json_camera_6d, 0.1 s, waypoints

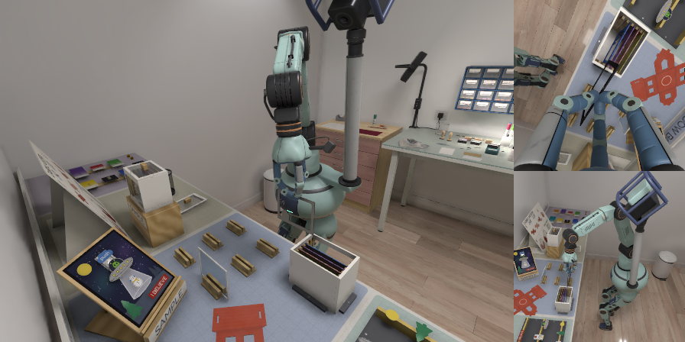R 95 58 636, 13 95 28, -72 29 -63, 0, tips 0 -9 147, 5 4 146, -6 4 146. Base. Camera 534, -3 -92 -40
{"arm": {"position": [0.095, 0.058, 0.636], "rotation": [0.681, 0.122, -0.722, -0.721, 0.286, -0.632], "gripper": 0.000, "thumb": [0.000, -0.009, 0.147], "index": [0.005, 0.004, 0.146], "middle": [-0.006, 0.004, 0.146]}, "base": [0.000, 0.000, 0.000]}

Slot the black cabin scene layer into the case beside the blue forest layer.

{"arm": {"position": [0.156, 0.081, 0.584], "rotation": [0.680, 0.110, -0.725, -0.721, 0.286, -0.632], "gripper": 0.001, "thumb": [0.000, 0.003, 0.140], "index": [-0.008, -0.005, 0.137], "middle": [0.006, -0.003, 0.138]}, "base": [0.001, 0.001, 0.000]}
